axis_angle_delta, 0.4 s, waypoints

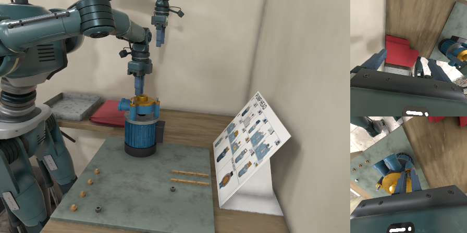R 405 89 240, 0 0 -100, 25 97 0, 13. L 440 373 396, 0 0 -100, 0 -100 0, 110. Base. Camera 602 -899 553, -5 93 -38, 99 8 8

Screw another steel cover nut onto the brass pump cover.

right rotation: 0.02 -0.03 -1.00 0.5; gripper: 2.4
base: 0.0 0.0 0.0
